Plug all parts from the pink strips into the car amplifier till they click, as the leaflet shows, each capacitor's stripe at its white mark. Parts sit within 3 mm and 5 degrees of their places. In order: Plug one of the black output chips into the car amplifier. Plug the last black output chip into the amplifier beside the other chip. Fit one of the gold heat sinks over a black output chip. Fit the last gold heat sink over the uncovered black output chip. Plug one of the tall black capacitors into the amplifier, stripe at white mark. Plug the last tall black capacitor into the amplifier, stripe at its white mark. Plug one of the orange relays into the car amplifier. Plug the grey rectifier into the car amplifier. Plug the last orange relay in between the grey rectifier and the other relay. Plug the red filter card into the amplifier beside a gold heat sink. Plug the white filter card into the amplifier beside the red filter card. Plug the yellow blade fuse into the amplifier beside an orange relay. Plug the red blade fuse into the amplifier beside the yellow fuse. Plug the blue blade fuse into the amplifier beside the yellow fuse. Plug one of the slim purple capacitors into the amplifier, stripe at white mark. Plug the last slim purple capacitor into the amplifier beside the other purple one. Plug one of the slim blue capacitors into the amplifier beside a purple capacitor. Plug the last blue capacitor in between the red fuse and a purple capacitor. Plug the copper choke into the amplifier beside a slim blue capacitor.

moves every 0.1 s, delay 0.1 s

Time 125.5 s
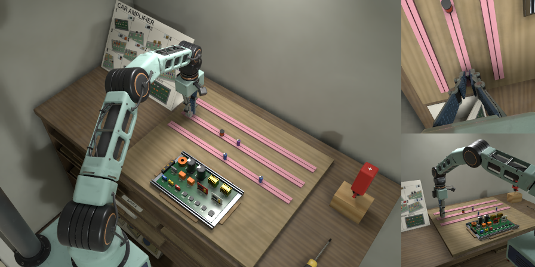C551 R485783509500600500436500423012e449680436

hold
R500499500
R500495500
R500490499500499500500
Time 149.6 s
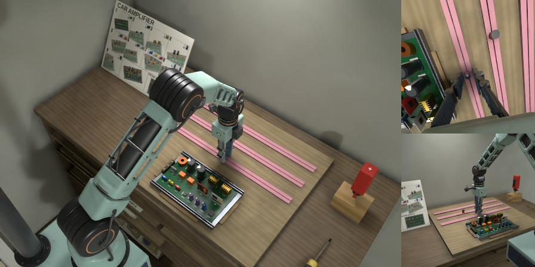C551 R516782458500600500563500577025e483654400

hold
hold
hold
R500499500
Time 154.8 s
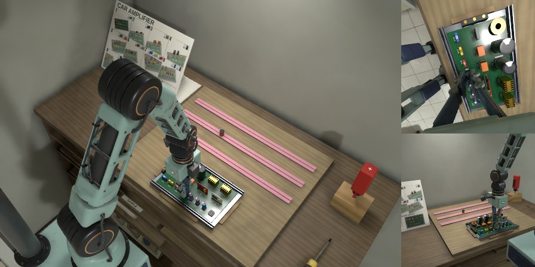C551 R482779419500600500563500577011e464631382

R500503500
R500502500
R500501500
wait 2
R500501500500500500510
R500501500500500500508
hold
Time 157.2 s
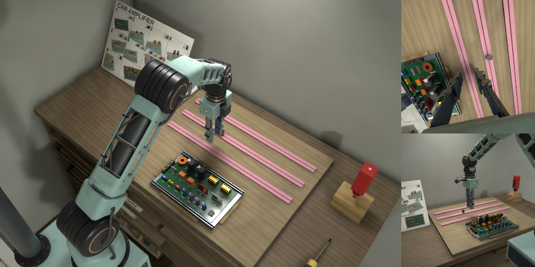C551 R508768471499600499563502577033e476652404

R515519530
R509516518
R504511507
R501507501
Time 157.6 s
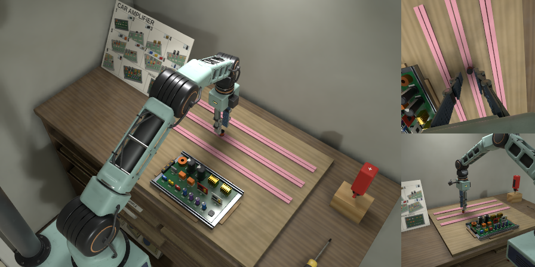C551 R514776485499600499564502577033e481667414

hold
hold
hold
R501505500
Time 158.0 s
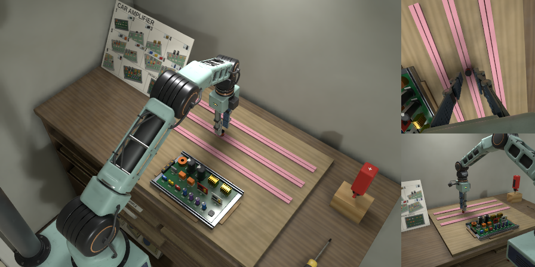C551 R514777485499600500563501577033e481667414

R501509500
R500510500
R500507500
R499505500
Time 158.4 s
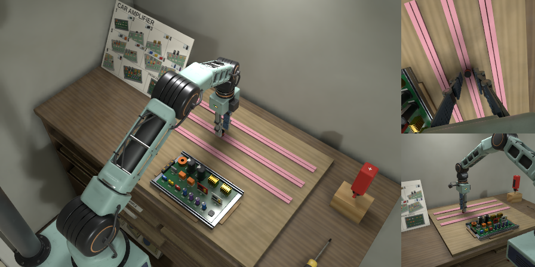C551 R515780485499600500564500577033e481669415

hold
R500500500
R500499500500500500475
hold
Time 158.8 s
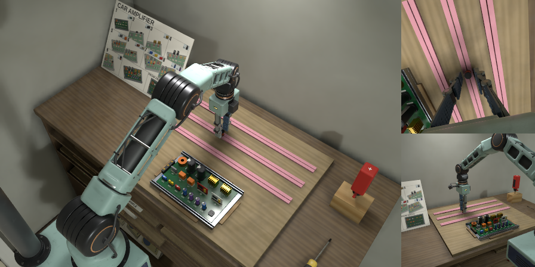C551 R514781485499600500563500577033e481669415

R500500500
hold
hold
hold
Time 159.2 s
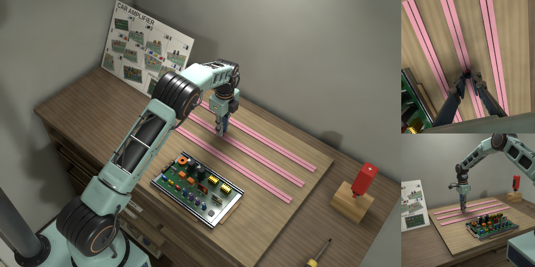C551 R514781485499600500564500577016e481669415

hold
R500496500
R500491499
R499486491
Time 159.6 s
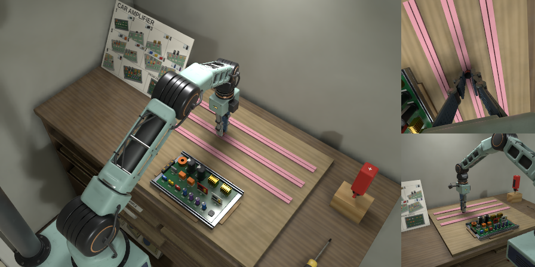C551 R514779485499600500563500577016e481668415

R497483481
R496481468
R494483456
R494486451
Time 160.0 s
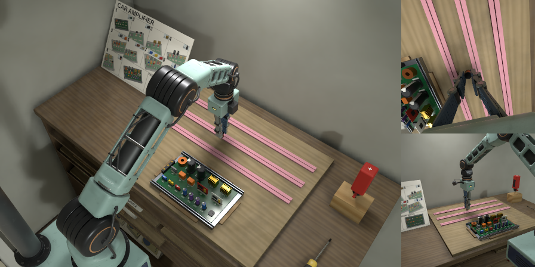C551 R513773474500600501563499577016e480659408

R493488449
R493490449
R493492449
R493493449
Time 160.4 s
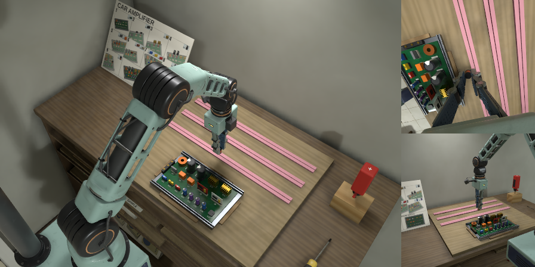C551 R510768452500600501563499577016e476644394

R493494448
R493496449
R493497449
R493498448
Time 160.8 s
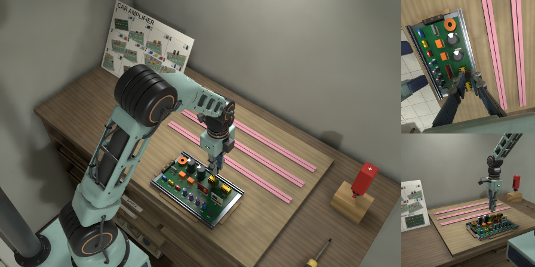C551 R507766429500600501563500577016e471634380

R493500448
R493506450
R494511455
R497517472
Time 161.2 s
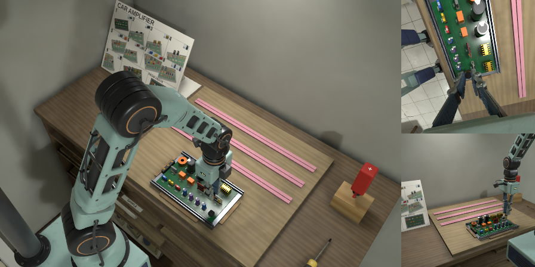C551 R504767407500600501563500577016e465629369

R499521489
R500518499
R500510500
R500504500
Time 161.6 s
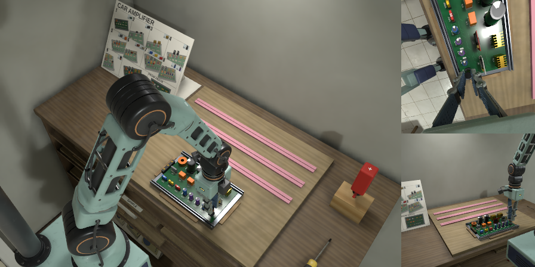C551 R504775402499600500563501577016e469630369

hold
R500500500
hold
hold
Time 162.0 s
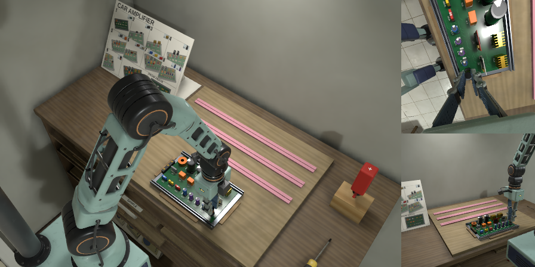C551 R504775401500600500563500577016e469631370

hold
R500501501
R500502501
R500503500
R500505500
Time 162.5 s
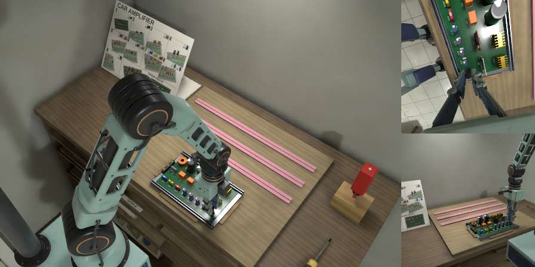C551 R504776402500600500563500577016e470631370

R500506500
R500506500
R500505500
R500506500
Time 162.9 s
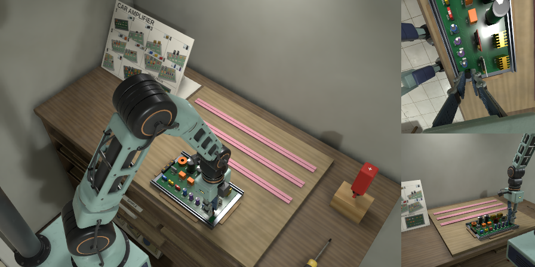C551 R504777402499600500563500577016e471632371

hold
R500506500
R500504500
R500503500
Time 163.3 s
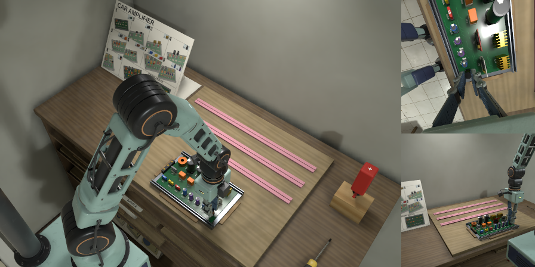C551 R504778402500600500563500577016e472632371

hold
R500502500
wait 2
R500502500500500500510
R500502500500500500509
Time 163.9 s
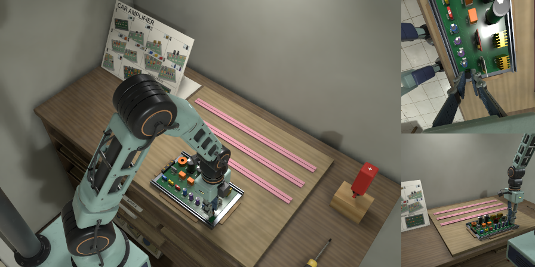C551 R504778402500600500563500577016e471632371

R500502500
hold
R500496500
R500490500
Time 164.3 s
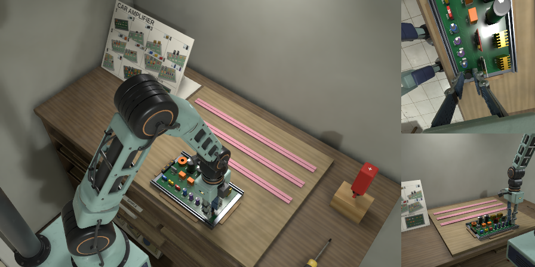C551 R504778402500600500563500577025e472632371

R500480501500500500535
R499470502
R497464506
R495462511
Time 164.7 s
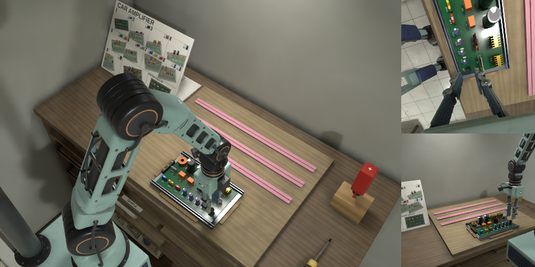C551 R503766403500600500563500577044e462627366

R493463516
R492464519
R492470517
R495480512
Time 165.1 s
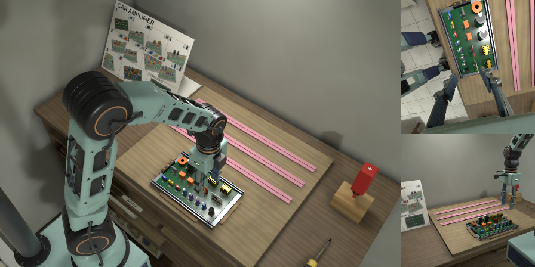C551 R500751409500600500564500577060e453624364

R498489507
R499496503
hold
hold
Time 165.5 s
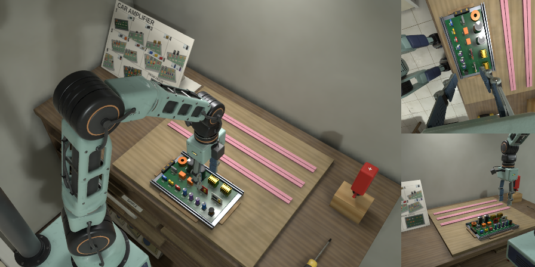C551 R499747412500600500563500577060e450623363

hold
hold
hold
hold
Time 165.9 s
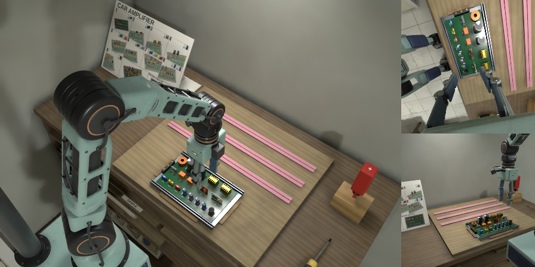C551 R499747412500600500563500577060e450623363

hold
hold
hold
hold
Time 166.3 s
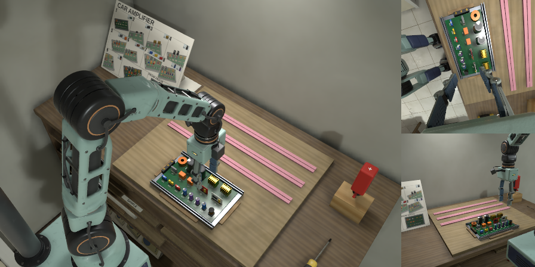C551 R499747412500600500563500577060e450623363

done
